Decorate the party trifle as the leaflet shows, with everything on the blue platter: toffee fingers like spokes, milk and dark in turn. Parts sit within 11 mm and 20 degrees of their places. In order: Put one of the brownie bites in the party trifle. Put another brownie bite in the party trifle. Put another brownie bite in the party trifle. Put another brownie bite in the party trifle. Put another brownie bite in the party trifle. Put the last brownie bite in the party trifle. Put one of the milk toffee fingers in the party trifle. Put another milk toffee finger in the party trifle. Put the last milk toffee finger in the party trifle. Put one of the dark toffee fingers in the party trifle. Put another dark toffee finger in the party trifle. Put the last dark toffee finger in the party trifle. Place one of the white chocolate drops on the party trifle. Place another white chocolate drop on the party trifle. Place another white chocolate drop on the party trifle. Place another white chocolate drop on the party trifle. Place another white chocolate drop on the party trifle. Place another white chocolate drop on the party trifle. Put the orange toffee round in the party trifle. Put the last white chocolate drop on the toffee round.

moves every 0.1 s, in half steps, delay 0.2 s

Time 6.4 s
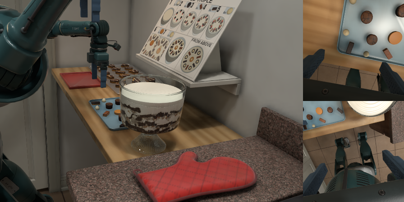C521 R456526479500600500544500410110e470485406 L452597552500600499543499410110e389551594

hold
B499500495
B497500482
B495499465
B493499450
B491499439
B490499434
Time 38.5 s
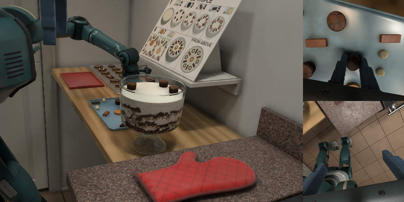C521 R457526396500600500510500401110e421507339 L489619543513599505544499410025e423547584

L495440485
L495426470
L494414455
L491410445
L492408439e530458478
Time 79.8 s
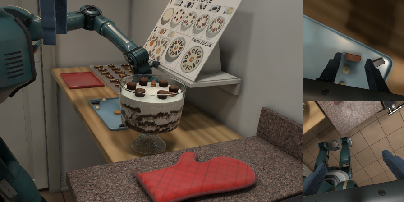C521 R457526396500600500510500401110e421507339 L508613537529593523563500422047e440535572

L506526502
L501516503
L502508501
hold
hold
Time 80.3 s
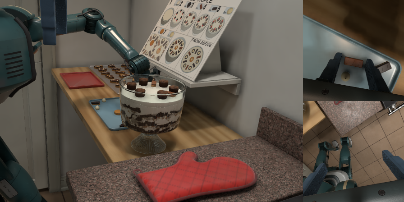C521 R457526396500600500510500401110e421507339 L509620537529593523563500422047e441537570

L500498500500500500484
hold
L500500500
hold
hold
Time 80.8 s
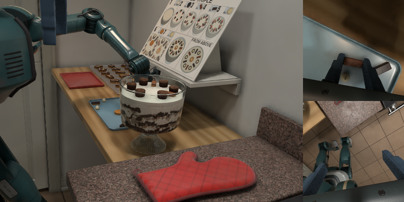C521 R457526396500600500510500401110e421507339 L509620537529593523563500422035e441537570

hold
L498494499
L496484499
L494468498
L491456494498498499500
L477442489500488500500
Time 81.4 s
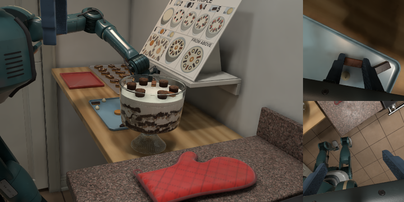C521 R457526396500600500510500401110e421507339 L508617537529593523563500422034e440536571

L463430485500478500500
L457418479500470500500
L456408476499464502500e493450491
L457404466499460502500
L461404457499460502500
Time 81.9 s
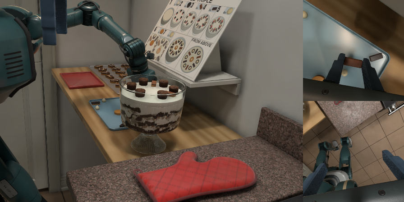C521 R457526396500600500510500401110e421507339 L500599533525593527575499434034e437526572

L468408445499460502500
L474412436499460502500
L479418427502460501500
L484426421502462501500e529452426
L490436410500462500500e529454415
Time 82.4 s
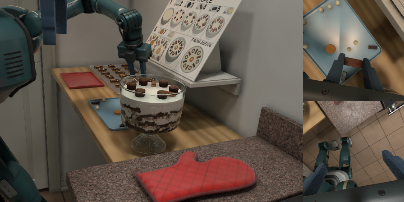C521 R457526396500600500510500401110e421507339 L491575520513593534594499466034e441514561

L492446405500462500500e525454404
L496460400500462500500e522458395
L500472397500460500500e521470392
L503486400500460500500e515478390
L505498405500462500500e513492396
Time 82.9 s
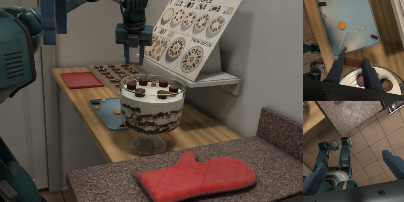C521 R457526396500600500510500401110e421507339 L489560494500593537600500501034e448502534

L506508414500462500500
L506520425500464500500
L506530442500470500500
L503538458500476500500
L502546479498486499500
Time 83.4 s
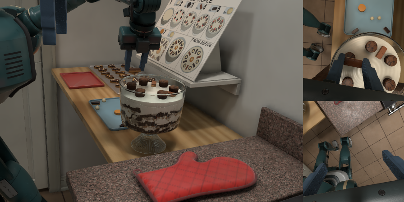C521 R457526396500600500510500401110e421507339 L490562471487593535593500536034e453506511

L500548494
L500540500500500500500
L500526500
L500516500
L500508500
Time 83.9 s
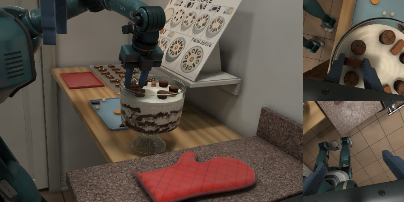C521 R457526396500600500510500401110e421507339 L491573467483593533590500544034e455511509

hold
hold
L500500500500500500507
hold
hold
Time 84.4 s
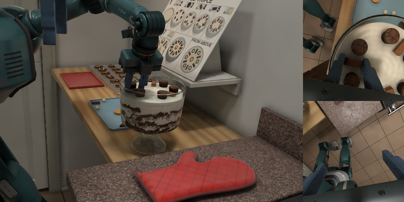C521 R457526396500600500510500401110e421507339 L490574467484593533590500544035e456511509

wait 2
L499492502
L499482502
L499466502
L499456504500502500500
L492458516498514499500
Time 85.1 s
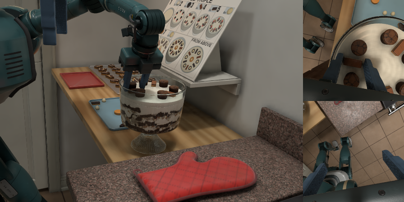C521 R457526396500600500510500401110e421507339 L490571467484593533590500544041e455510510

L485466533494528498485e481462544
L478474550494536498500
L471482562494538498500
L465494572492538499500
L462504580491538501500
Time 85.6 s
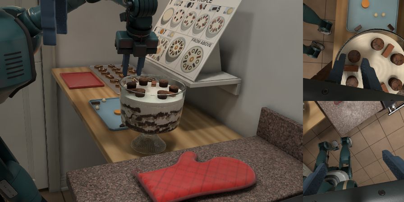C521 R457526396500600501510501401110e421507339 L487562476492594533597499524026e449501523

L459512587491538501500
L456520590491538501500e455508615
L455530592491538501500e449518613
L457538593490536503500e445532612
L459546589492536503500
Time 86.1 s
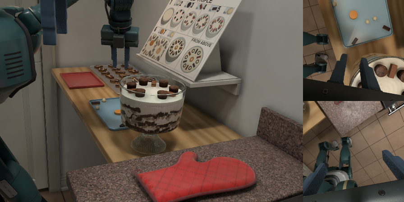C521 R457526396500600501510501401110e421507339 L476565498504597525599499488026e438502554

L460552585492536503500
L463556584491538505500
L463560584491538505500
L464566580491538505500
L466568577493538506500e416570560
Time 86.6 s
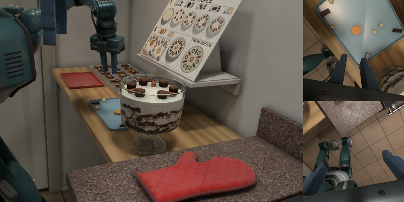C521 R457526396500600501510501401110e421507339 L465578521508599515589499455026e420518580

L469568574493536506500e415564546
L473568569493536506500
L475568563495538507500
L477566560497540507500
L480560552497538507500
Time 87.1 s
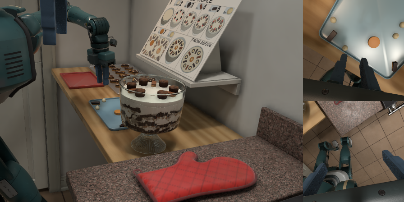C521 R457526396500600501510501401110e421507339 L457596541507600505569499428026e398536592

L482554545495538507500
L485546537497538507500
L489536528498536506500
L493520517499522504500
hold
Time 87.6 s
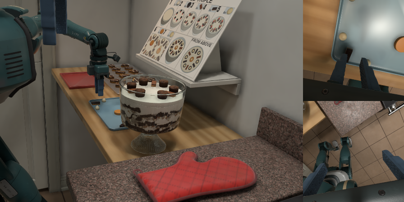C521 R457526396500600501510501401110e421507339 L452611554501600500539499408026e388544594

hold
hold
hold
L503520499
L503538499500502500500
L502538501
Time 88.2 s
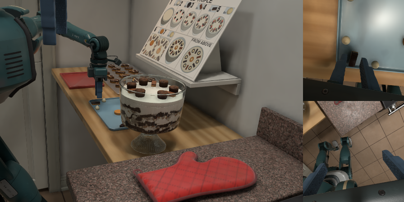C521 R457526396500600500510500401110e421507339 L452614555500600499534499406026e388544594

L500526500
L500514500e504506501
L500506500e502508501
Le500504500
L500500500
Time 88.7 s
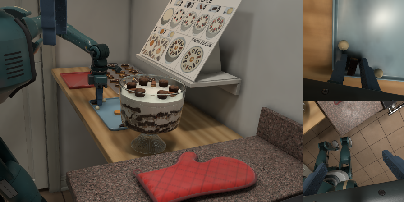C521 R457526396500600500510500400110e421507339 L452620555500600499533499405026e390545594

hold
L500502500500500500485
hold
hold
hold
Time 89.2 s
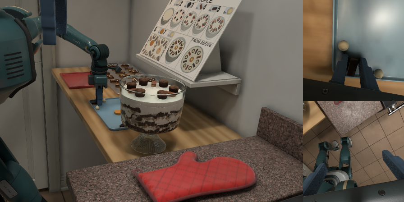C521 R457526396500600500510500401110e421507339 L452621555500600499533499405015e390545594

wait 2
L500492500
L499484502
L499468502
L503454499
L512442485
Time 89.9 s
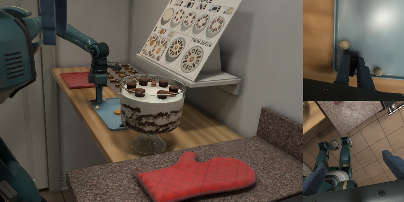C521 R457526396500600500510500401110e421507339 L452617555500600499533499406014e389545594

L527432470
L541426456502498501500
L550424449
L556424440500498500500
L556428438498496499500
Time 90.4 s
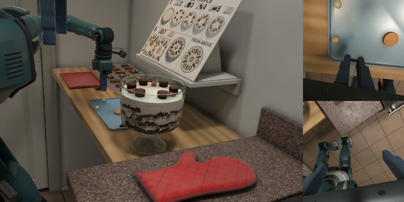C521 R457526396500600500510500401110e421507339 L460599546500600500534500406014e400538592

L559432437
L562434434500496500500
L565438433500496500500
L566442431500496500500
L566446431500496500500
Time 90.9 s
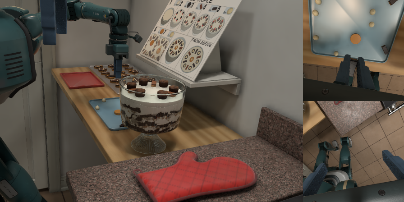C521 R457526396500600500510500401110e421507339 L476580529500600500537500407014e422526582

L569448428500496500500
L572452427498496499500
L570458426498496499500
L572462425501496498500
L575468424501496498500
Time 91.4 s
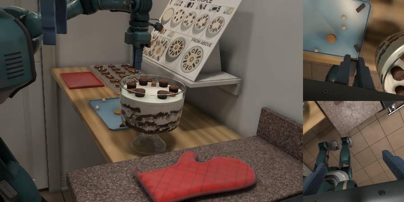C521 R457526396500600500510500401110e421507339 L495567510499600499540500408014e441518563

L577478423e552488400
L575490424501498498500
L572500427501496498500
L563510437
L552522450
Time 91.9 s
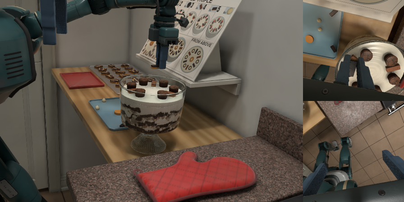C521 R457526396500600500510500401110e421507339 L514562489499600500543500410014e455516536

L537532465
L522542483
L509548495
L501538503
L501528503
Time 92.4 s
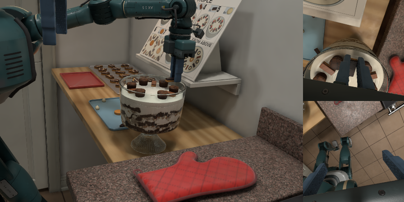C521 R457526396500600500510500401110e421507339 L522571481500600500543500410014e460523523

L502516501
L500508500
hold
hold
hold
